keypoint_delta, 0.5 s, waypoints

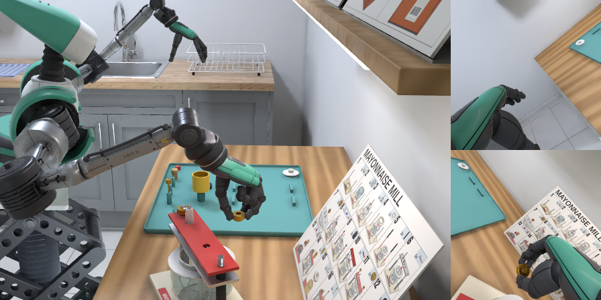R 27 474 925, 1 100 1, 93 -1 36, 18, tips 15 30 124, 24 61 126, 6 63 125, -10 43 56, -22 42 51. L -138 347 1896, -1 100 1, -100 -1 5, 96, tips 15 12 123, 21 -106 124, 4 -106 125, -13 -107 122, -28 -104 102. Base. Camera 640, 0 35 94, 100 0 0

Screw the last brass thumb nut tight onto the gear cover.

R476476375514500506487500496t501517495i499492497m500491497r500500500l500500500 L500500500 B500500500
